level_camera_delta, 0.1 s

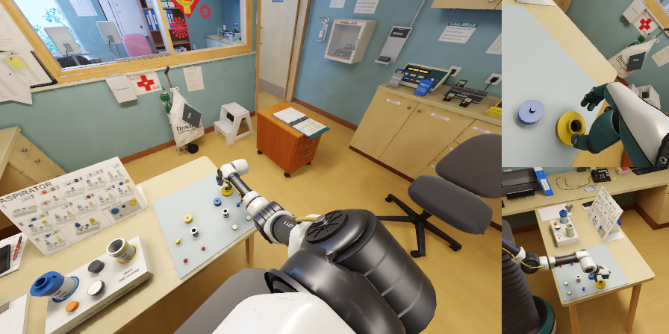R -144 731 583, 0 100 0, -77 0 64, 52, tips 15 13 124, 24 80 125, 6 80 125, -10 40 66, -22 39 60. Base. Head -43 45. Camera 1561, 0 71 70, 100 0 0

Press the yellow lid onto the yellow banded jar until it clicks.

R504505499500498500501t500500500i500500500m500500500r500500500l500500500 B500500500
